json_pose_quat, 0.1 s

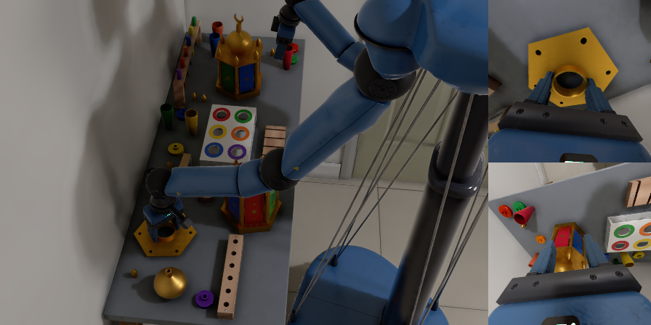R 467 -379 213, 22 -9 -97, -21 97 -14, 54. L 574 274 23, 9 -5 -99, 53 85 0, 61. Base. Camera -1 1154 1404, 24 -63 -73, -93 -36 0
{"right": {"position": [0.467, -0.379, 0.213], "rotation": [0.107, -0.116, 0.986, -0.060], "gripper": 0.054}, "left": {"position": [0.574, 0.274, 0.023], "rotation": [0.048, 0.276, 0.960, -0.014], "gripper": 0.061}, "base": [0.000, 0.000, 0.000]}

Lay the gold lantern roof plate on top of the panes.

{"left": {"position": [0.569, 0.272, 0.048], "gripper": 0.051}}
